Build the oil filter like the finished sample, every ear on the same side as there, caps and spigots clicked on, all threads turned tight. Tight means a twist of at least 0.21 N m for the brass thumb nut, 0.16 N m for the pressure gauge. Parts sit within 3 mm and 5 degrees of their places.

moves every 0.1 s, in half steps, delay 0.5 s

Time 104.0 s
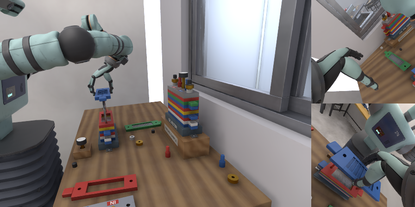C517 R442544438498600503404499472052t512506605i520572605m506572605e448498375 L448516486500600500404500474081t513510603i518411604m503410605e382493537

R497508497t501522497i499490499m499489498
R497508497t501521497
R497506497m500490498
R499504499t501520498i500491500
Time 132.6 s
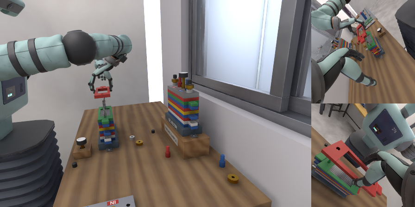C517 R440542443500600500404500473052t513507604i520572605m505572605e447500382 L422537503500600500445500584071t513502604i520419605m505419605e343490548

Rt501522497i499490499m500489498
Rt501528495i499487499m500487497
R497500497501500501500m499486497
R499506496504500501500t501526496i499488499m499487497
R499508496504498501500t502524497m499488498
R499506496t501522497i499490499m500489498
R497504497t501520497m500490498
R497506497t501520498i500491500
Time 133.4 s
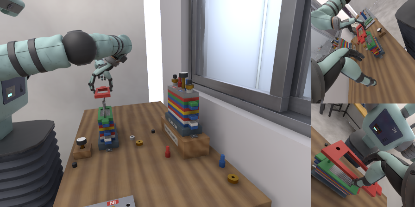C517 R440542443500600500404500473052t513507605i520572605m506572605e447500382 L422537503500600500445500584071t513502604i520419605m505419605e343490548

R497506497t501519498m500491499
R497506497i500492500
R499508496
R499508496t501521497i499490499m500489498
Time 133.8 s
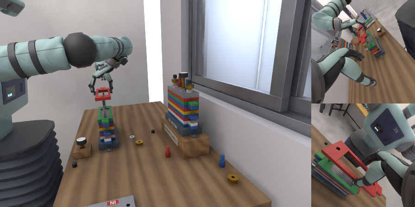C517 R441545443499600502404500472052t513507605i520572605m505572605e447501381 L422537503500600500445500584071t513502604i520419605m505419605e343490548

R497506497t501522497
R499506499
R499504499t501521498
Rt501520498i499491500m499490498
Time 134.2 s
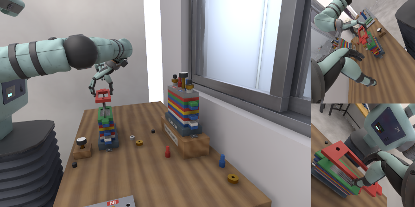C517 R440547443499600502404500472052t513507605i520572605m506572605e447503381 L422537503500600500445500584071t513502604i520419605m505419605e343490548

R497498497
Rt501519498
Rt501520498
R499506496t501522497i500490499m500489498
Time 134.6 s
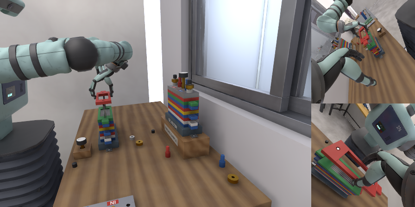C517 R440549443499600502404500472052t513507604i520572605m506572605e447504381 L422537503500600500445500584071t513502604i520419605m505419605e343490548

R499522496t501523497
R497534497
R497540497t501521498
R499536499
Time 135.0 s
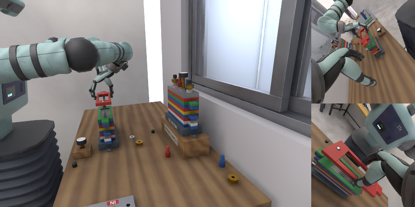C517 R440549443499600502404500472052t513507605i520572605m505572605e447504381 L422537503500600500445500584071t513502604i520419605m505419605e343490548

R499528499t501520498i499491500m500490498
R499520496t500510499i500496500m500495499
R499518496t499500500i501500500m499500500
R497512497t500499500i500501500m500501500
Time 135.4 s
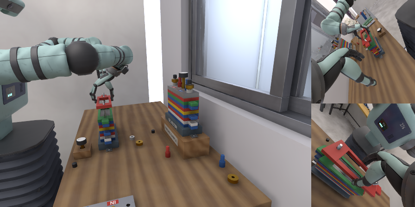C517 R440555443499600502404500472052t513507605i520572605m505572605e448508381 L422537503500600500445500584071t513502604i520419605m505419605e343490548

Rt500499500i500501500m500501500
Rt500499500i500502500m500502500
Rt500498500i500503500m500503500
Rt500492500i500507500m500508500
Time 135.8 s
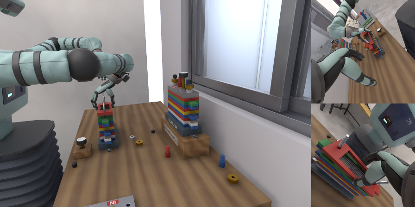C517 R440562443499600502404500472053t513506604i520572605m506572605e448512381 L422537503500600500445500584071t513502604i520419605m505419605e343490548

Rt500494500m500506500
hold
R499492496
R501472490500498500500
R503450477500492500500
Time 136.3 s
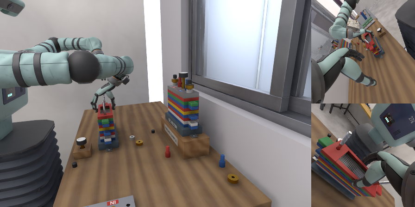C517 R440563443499600502404500472060t513503604i520576605m505576605e448512381 L422537503500600500445500584071t513502604i520419605m505419605e343490548

R507434448500480500500
R513428419500466500500
R516430402499460501500
R516438394497456500500
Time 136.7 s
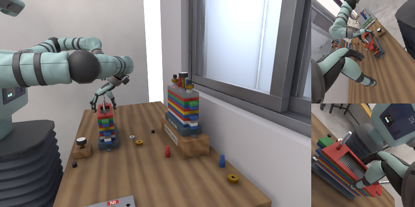C517 R440562443499600502404500472070t513497604i520581605m505581605e448511380 L422537503500600500445500584071t513502604i520419605m505419605e343490548

R517456387497452500500
R520478384497452500500
R521510385497452500500
R520534387497452500500
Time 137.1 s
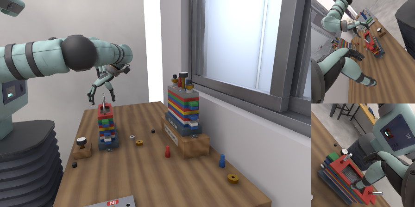C517 R443548430499600503411500455070t513497604i520581605m505581605e448497370 L422537503500600500445500584071t513502604i520419605m505419605e343490548

R520548387499454499500
R520554390499454499500
R518556391499454499500
R517556393499454499500
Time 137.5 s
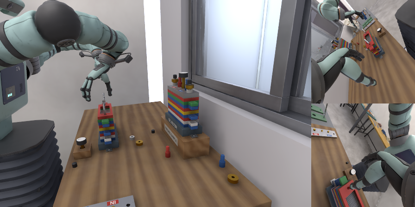C517 R448541406499600502431501427070t513497604i520581605m505581605e445484354 L422537503500600500445500584071t513502604i520419605m505419605e343490548

R518556394499454499500
R520556393499454499500
R518556391499454499500
R517556393499456499500
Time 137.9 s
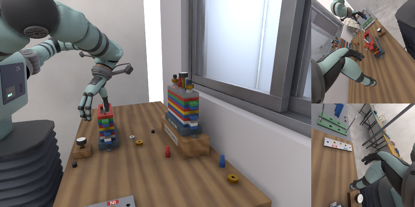C517 R452552383499600501461501408070t513497604i520581605m505581605e440483338 L422537503500600500445500584071t513502604i520419605m505419605e343490548

R517558398499458499500
R516558408499460499500
R509554435499472499500
R504544465500486497500
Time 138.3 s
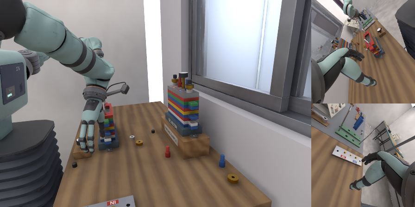C517 R457565360499600501494501400070t513497604i520581605m505581605e433486322 L422537503500600500445500584071t513502604i520419605m505419605e343490548

R501524487500494497500
hold
hold
hold
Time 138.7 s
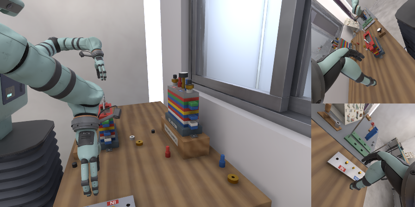C517 R461578339499600500524501403070t513497604i520581605m505581605e425490310 L422537503500600500445500584071t513502604i520419605m505419605e343490548

hold
hold
hold
hold
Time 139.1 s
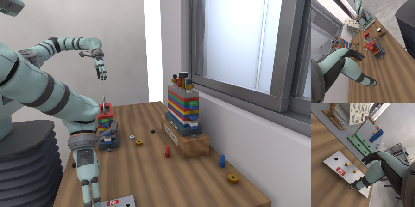C517 R461583336500600500528500404070t513497604i520581605m505581605e425492309 L423537503500600500445500584071t513502604i520419605m505419605e343490548

hold
R500496500
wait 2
R497500500
R497514500
R497528500
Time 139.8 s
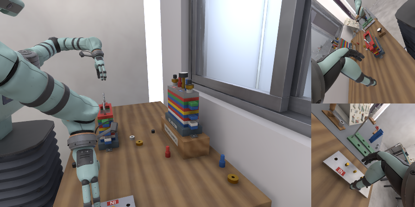C517 R461583336500600500528500404070t513497604i520581605m505581605e425492309 L422537503500600500445500584071t513502604i520419605m505419605e343490548

R499532499
R499530499
R497528500
R497524500
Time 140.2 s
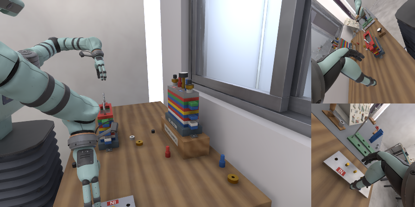C517 R461584337500600500528500404070t513497604i520581605m505581605e426493310 L422537503500600500445500584071t513502604i520419605m505419605e343490548

R499514499
R499502499500500500500
hold
hold
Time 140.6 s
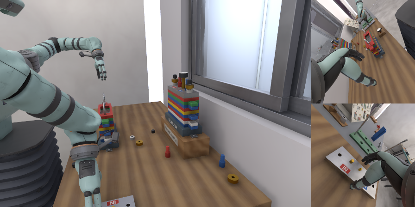C517 R461592336500600500528500404070t513497604i520581605m505581605e429497312 L423537503500600500445500584071t513502604i520419605m505419605e343490548

hold
R499498499t500505500i500494500m500495500
R499500499
Rt500505500i500494500m500495500
Rt500505500i500494500m500495500
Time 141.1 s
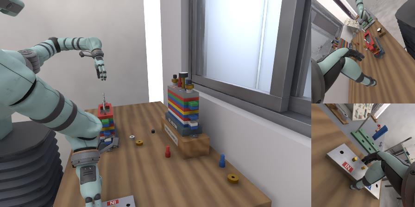C517 R461594336500600500528500404070t513497604i520581605m505581605e430498313 L422537503500600500445500584071t513502604i520419605m505419605e343490548

Rt500505500i500494500m500495500
Rt500505500i500499500m500495500
Rt500506500i499496500m500497500
R499496501t501521498i499489499m500491498
R499494501t502535493i498481498m500484496
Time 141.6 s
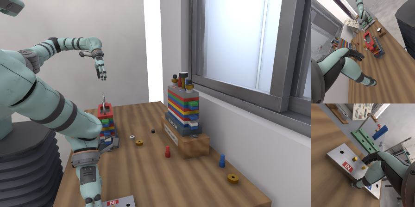C517 R461594336500600500528500404058t513503605i520573605m505575605e430498313 L423537503500600500445500584071t513502604i520419605m505419605e343490548

R499488501t503539490i498479497m499481495
R497468503t503540489i498477497m499479495
R496444507500496500500
R491422528500486500500
R486402554500478500500m500480495
R483400574500470500500
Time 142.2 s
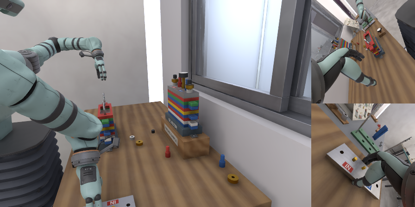C517 R462593337500600500528500404052t512507605i520571605m505572605e430498313 L423537503500600500445500584071t513502604i520419605m505419605e343490548

R482410586500462500500
R482416592499460501500
R482416592499460501500
R480414593500460500500
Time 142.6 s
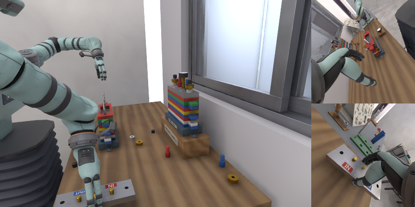C517 R460578343500600500537500407051t512507605i520571605m505571605e426490311 L423537502500600500445500584071t513502604i520419605m505419605e343490548

R479414592500460500500
R480418593500460500500
R479422598500458500500
R477436605500454500500
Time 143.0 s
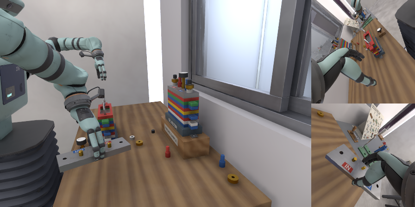C517 R457560362500600500562500421051t512507605i520571605m505571605e427481317 L423537503500600500445500584071t513502604i520419605m505419605e343490548

R476454612501452501500
R476474617503448500500
R476490620503446500500
R476496620501448501500
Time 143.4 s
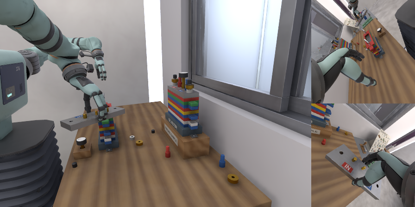C517 R452543382500600499582499443051t512507605i520571605m505571605e429471327 L422537503500600500445500584071t513502604i520419605m505419605e343490548

R474498622501448501500
R474500619503448500500
R476504612503450500500 L497496497
R482514583503462500500
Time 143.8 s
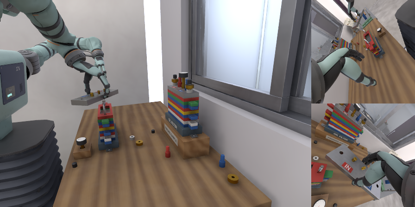C517 R448537408500600499598499478051t512507605i520571605m505571605e433466344 L423537503500600500445500584071t513502604i520419605m505419605e343490548

R487520549503476500500
R494512523
hold
hold
